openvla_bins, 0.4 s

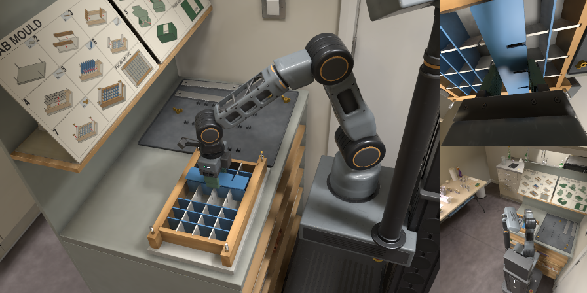R -11 87 1207, 10 73 67, 33 -66 68, 49. Base. Camera 968, -10 -74 -67

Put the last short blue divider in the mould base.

128 131 131 134 129 126 106 128 128 128
